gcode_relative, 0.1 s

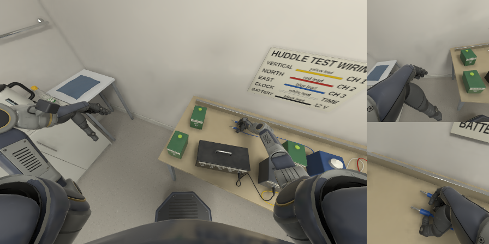R 588 -397 14, 14 40 -91, 91 -41 -4, 20, tips 17 22 106, 17 70 108, 6 44 74, -10 40 67, -21 39 59. L 372 302 390, 0 -34 -94, -100 1 0, 96, tips 15 12 123, 21 -106 124, 4 -106 125, -13 -107 122, -28 -104 102. Base. Camera 106 -1 766, 58 -1 -81, -2 -100 0

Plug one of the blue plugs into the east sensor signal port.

T1 G91 G1 X0.4 Y0.4 Z0.1 A-0.1 B-0.4 C0.0 S17.9
T1 M100 (thumb) -0.3 -1.4 0.1
T1 M100 (index) -0.3 -1.2 0.0
